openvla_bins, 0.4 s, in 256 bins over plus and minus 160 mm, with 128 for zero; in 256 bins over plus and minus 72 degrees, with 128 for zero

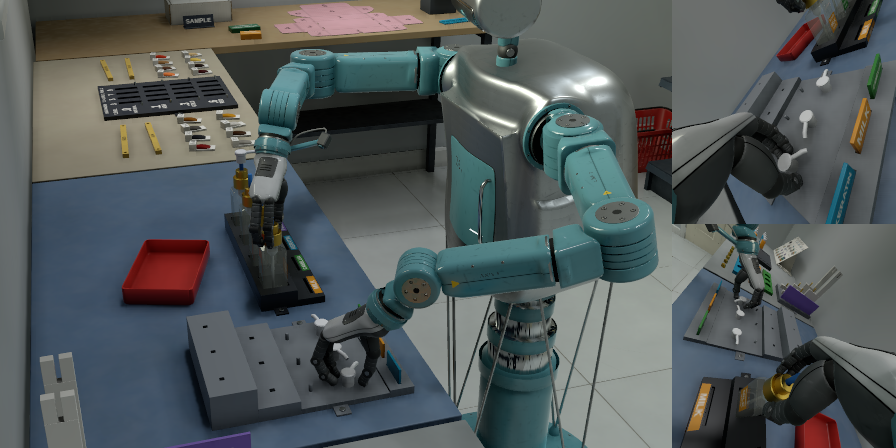R -115 16 1602, 1 90 44, -29 42 -86, 43, tips 15 17 124, 24 76 126, 6 76 125. L 19 235 1391, 0 90 43, 97 10 -21, 30, tips 15 -24 124, 24 -69 125, 6 -69 125. Base. Camera 839, 0 -90 -43

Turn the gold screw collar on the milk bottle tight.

127 128 128 128 68 99 115 128 128 128 128 128 128 128 128 128 128 128 128 128 128 128 81 128 128 128 128 128 128 128 128 128 128 128 128
